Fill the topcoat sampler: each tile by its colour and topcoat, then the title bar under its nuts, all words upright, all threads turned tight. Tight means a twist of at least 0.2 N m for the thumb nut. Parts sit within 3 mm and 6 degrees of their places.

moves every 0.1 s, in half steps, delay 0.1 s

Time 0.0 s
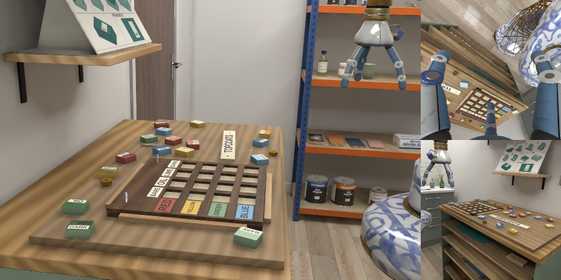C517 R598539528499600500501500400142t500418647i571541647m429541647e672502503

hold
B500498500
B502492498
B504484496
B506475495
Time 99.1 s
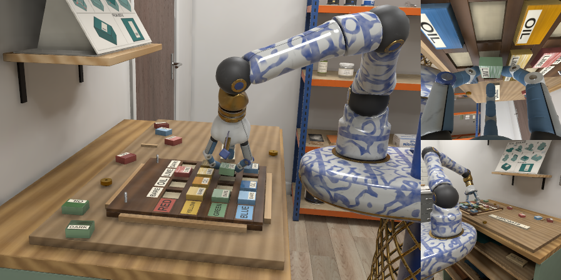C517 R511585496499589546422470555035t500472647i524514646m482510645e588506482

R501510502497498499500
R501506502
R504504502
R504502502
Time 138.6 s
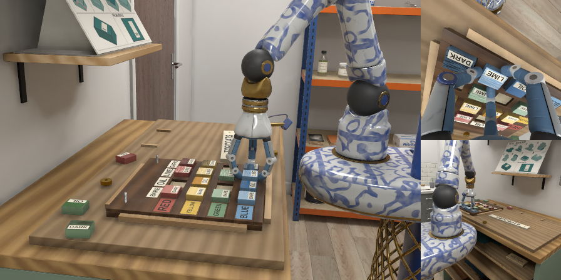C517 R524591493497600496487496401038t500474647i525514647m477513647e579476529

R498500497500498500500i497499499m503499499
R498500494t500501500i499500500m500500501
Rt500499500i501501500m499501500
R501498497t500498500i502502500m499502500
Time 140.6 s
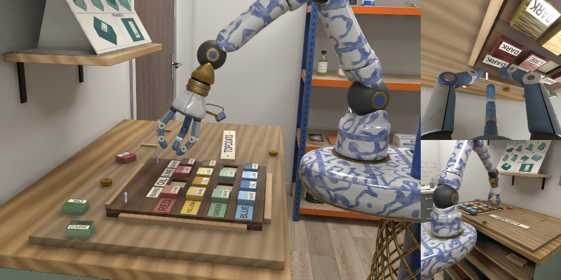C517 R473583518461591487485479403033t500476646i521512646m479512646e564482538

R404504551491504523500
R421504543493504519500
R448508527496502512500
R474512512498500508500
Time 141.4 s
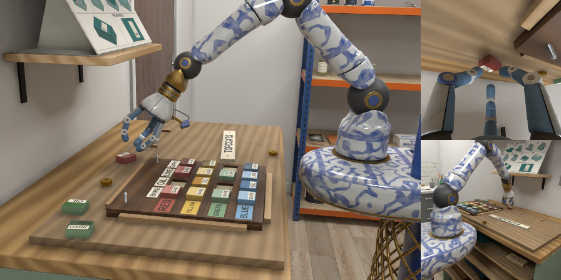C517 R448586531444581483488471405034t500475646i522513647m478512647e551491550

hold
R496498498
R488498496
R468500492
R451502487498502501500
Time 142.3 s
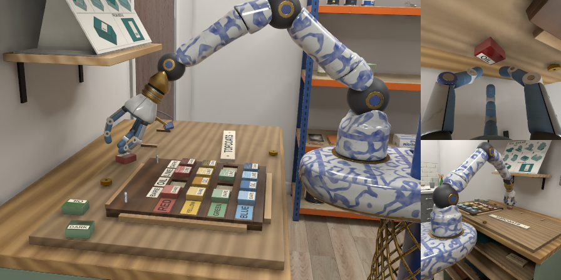C517 R436586528444581482487470405034t500475646i522513647m478512647e543499546

R493522497500500500500
R500512500
R504504502
R509500503
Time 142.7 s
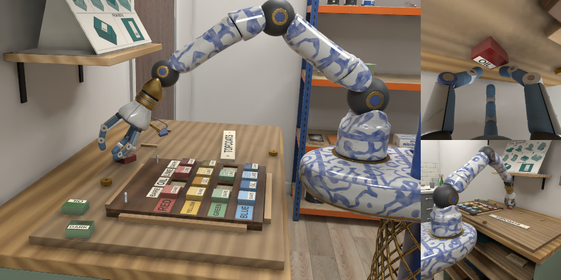C517 R434591527444581482487470405034t500475646i522513647m478512647e540502546

R521500506
R535500510
R548498514
R555498518
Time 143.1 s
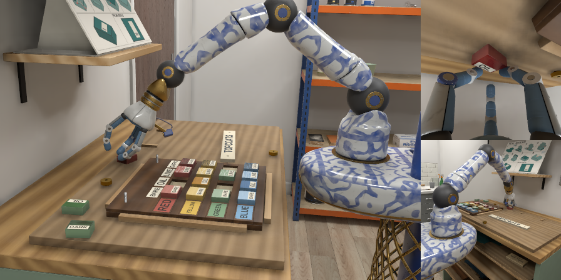C517 R438591528444581482487470405034t500475646i522513647m478512647e543499547

R560500518
R560500518
R560500518
R557500517
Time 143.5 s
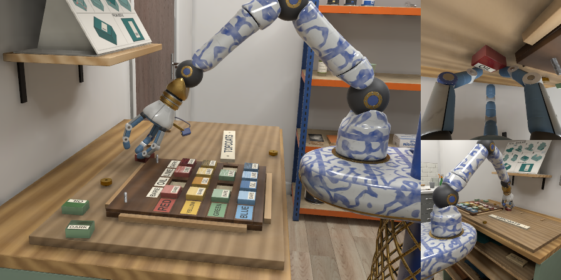C517 R450591532444581483487470405034t500475646i522513647m478512647e550491552

R550500515
R541500511
R525500510
R513500506
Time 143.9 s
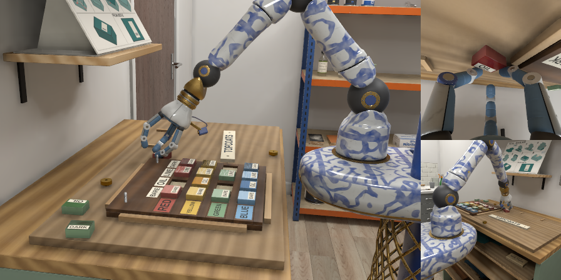C517 R461591535444581483487470405034t500475646i522513647m478512647e557486557

hold
hold
hold
R496496498
R493490497
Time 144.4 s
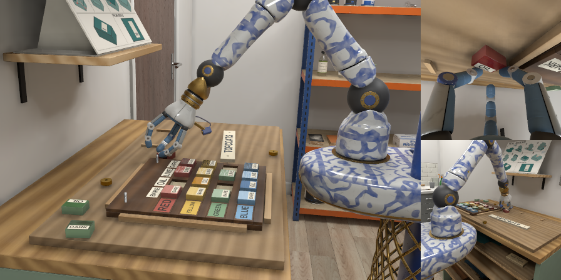C517 R463591536444581483487470405034t500475646i522513647m478512647e558486558

R494482499
R498476501
R501476502498504494500e511490476
R504480502500506486500t500497500i502501500m498502500
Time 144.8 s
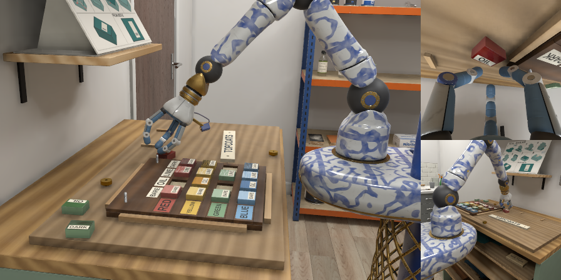C517 R462587536444581482487470405034t500475646i522513647m478512647e559485556

R506486501501512476500t500492500i507504500m493505500
R509494503501518466500t500491500i508505500m492505500
R511498505502520460500t500493500
R511498505505522461500
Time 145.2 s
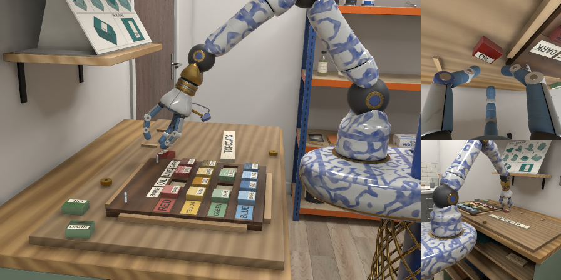C517 R464585536457589486474473407046t500468647i527515647m473516647e559484547

R512498504507522460500
R512498504507522460500
R511500505507522464500
R508500504509518470500
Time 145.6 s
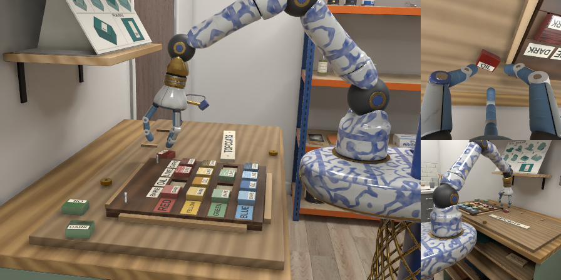C517 R467585537484599495453488413054t500465647i530518647m470517647e552490541

R506500501506512479500
R503500501502506489500
hold
R500500500
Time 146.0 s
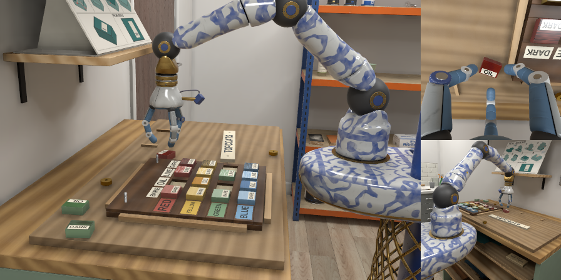C517 R469585538500600500443500418054t500465647i530518647m470517647e546496538

hold
hold
R500504500500496500500
R500508500500492500500
R498520501501484502500
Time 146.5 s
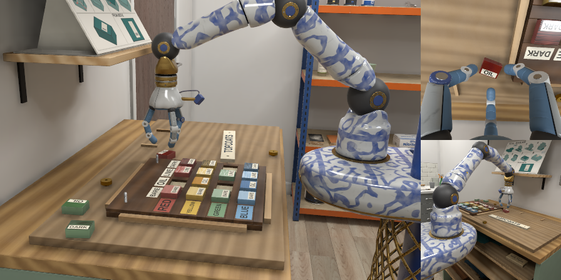C517 R469585538500600500445500416054t500465647i530518647m470517647e546497538

R497530502501480502500
R498534501501484502500
R498534501500490500500
R500524500
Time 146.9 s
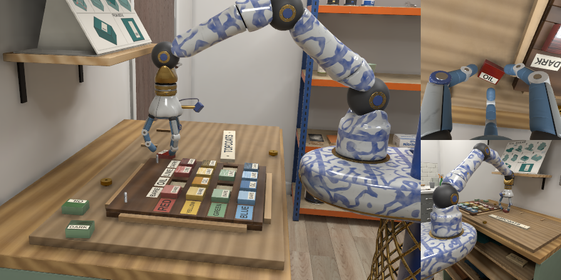C517 R468592538499600500455500410054t500465647i530518647m470517647e544498539

R500512500
hold
hold
Rt500503500i497498500m503498500
Rt500505500i495497500m505497500
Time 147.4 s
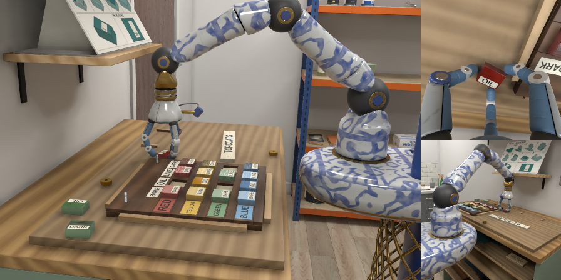C517 R468594538500600500456500410054t500465647i530518647m470517647e543499539

R500500500
Rt500505500i495497500m505497500
Rt500505500i495497500m505497500
Rt500505500i498499500m505497500
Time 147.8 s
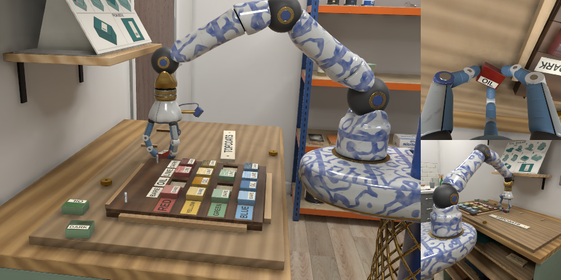C517 R468594538500600500456500410042t500471647i525515647m475514647e543500539

Rt500502499i496498498m504498498
hold
Ri495497498
Ri496498499
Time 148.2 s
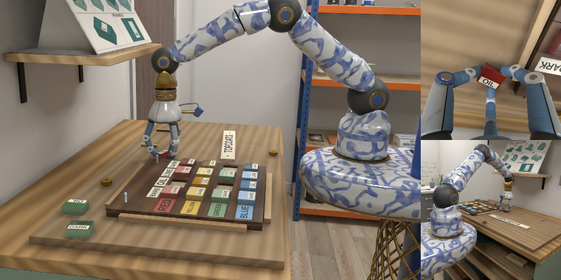C517 R468594538500600500456500410040t500472646i525514646m476513646e543499539

hold
Ri496499499
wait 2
R501492502
R500480500m504500500
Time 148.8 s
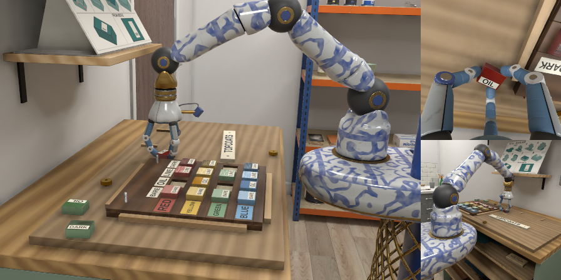C517 R468594538500600500456500410040t500472646i525514647m476513646e543500539

R501458497500504500500
R502442492500512500500
R506446477500532500500m504499499
R510462460499554498500
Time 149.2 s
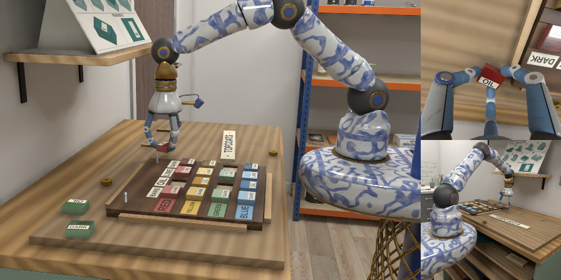C517 R468586538499600500453500412040t500472646i525514647m476514647e546497539

R511480447498576497500
R514494438499590496500e508504454
R515500435499596496500e509506448
R515500432499596496500
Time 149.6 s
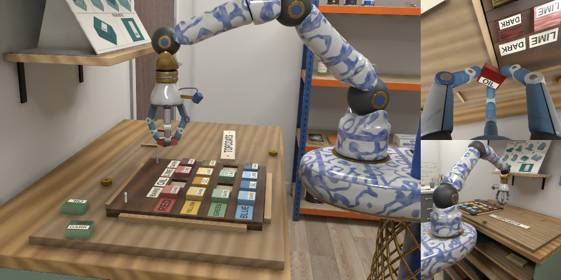C517 R471581527501600499415500448040t500472646i525514647m476514647e548496532

R516500434500596493500
R515500432500598493500
R515500432501598494500
R516498434503598493500
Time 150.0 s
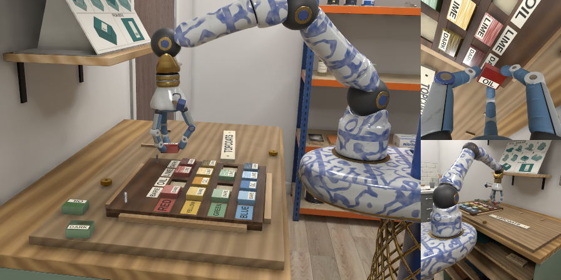C517 R474581512504600497402504518040t500472646i525514647m476514647e550497522

R516498434502598492500
R515500432502598492500
R515500432503596491500
R515500435504594492500e511522455
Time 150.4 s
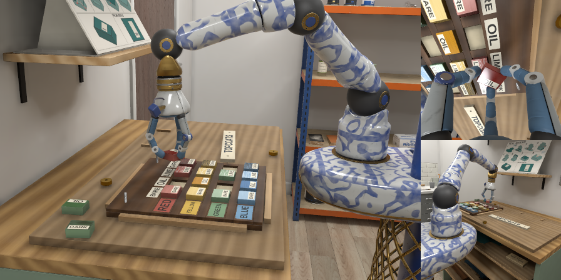C517 R478581498506600494439508579040t500472646i525514647m476514647e552500513

R514502441504588492500
R512504449504576492500
R508516466503550493500i495499499
R504526481501528497500
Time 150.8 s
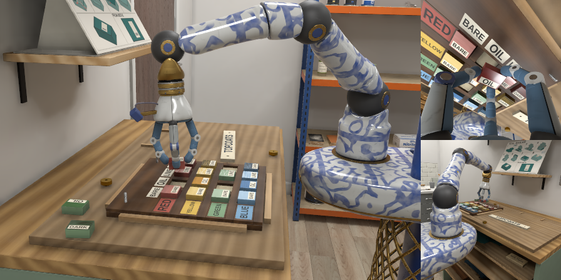C517 R481582485508599493499507600040t500472646i525514647m476514647e554505505

R503526493
R502520499
R500510500500500500500
hold
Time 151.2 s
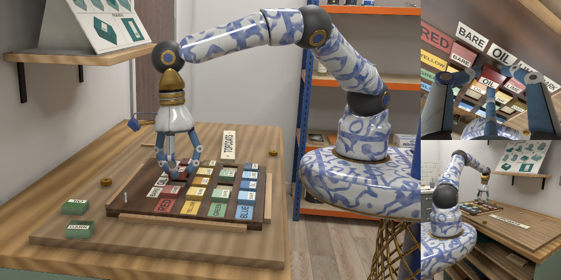C517 R482587482508599492512507599040t500472646i525514647m476514647e554507503

hold
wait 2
R500502500500504500500
R501504497497506499500t500501500
R501506497
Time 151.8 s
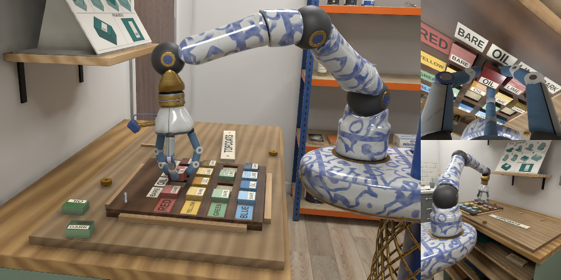C517 R482587482508599492513507599040t500472646i525514647m476514647e554507503

R500506500m504499498
R498506501
R498504501
R498502504
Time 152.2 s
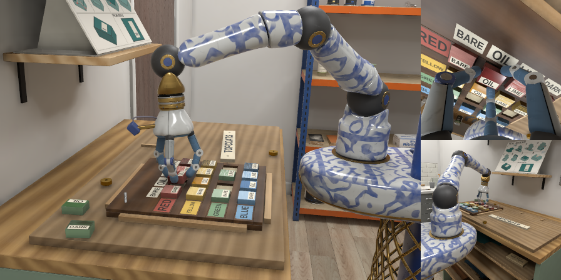C517 R481589482508599491515508599040t500472646i525514647m476514646e554507503

R499502506501500502500
R499502503505500504500t501500500
R502504499508500509500m504500499
R502506496511500509500
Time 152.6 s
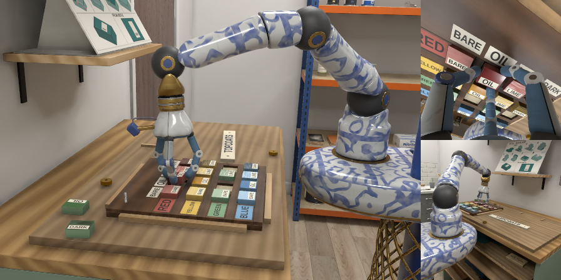C517 R481589482507599492515507599040t500472646i524514647m476513646e554507503

R505506497511500509500
R503504498507500507500
hold
hold
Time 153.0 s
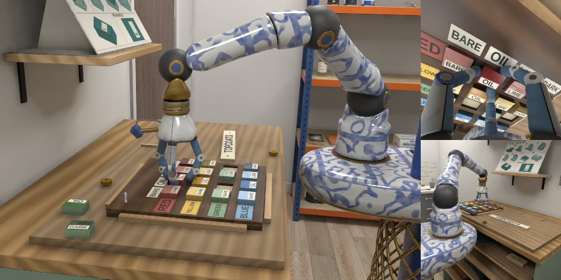C517 R482591482500600499514501599040t500472646i524514647m476514646e558507499

hold
R502500499500498500500i497500499m503500499
R503498501500496500500i499500500m501500500
Rt500499500i501500500m499500500
